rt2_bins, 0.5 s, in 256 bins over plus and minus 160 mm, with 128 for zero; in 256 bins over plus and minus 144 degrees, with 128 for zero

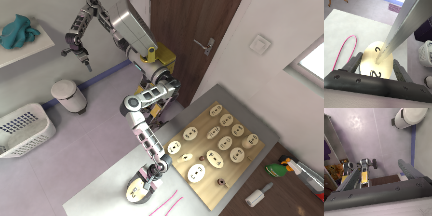R 327 -332 961, 0 0 -100, 0 -100 0, 110. L 516 515 979, 71 2 -71, 2 -100 0, 84. Base. Camera 477 542 1827, -35 -30 -89, -75 66 8

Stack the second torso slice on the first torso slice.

0 128 128 128 128 128 128 0 128 128 117 128 128 128 83 128 128 128
